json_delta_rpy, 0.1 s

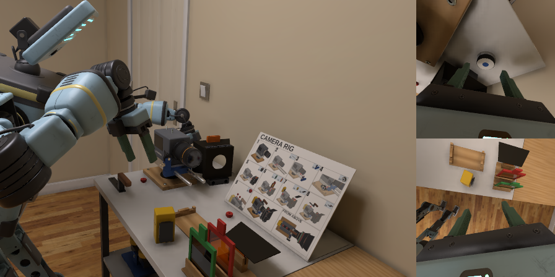R 386 -328 1170, 34 0 -94, 62 -76 22, 70. L 689 323 917, 33 -28 -90, 65 76 0, 69. Base. Camera 332 -1152 1474, 25 92 -29, 97 -25 6

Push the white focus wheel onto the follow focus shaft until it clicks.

{"left": {"position": {"x": 3.3, "y": -2.8, "z": -9.1}}}
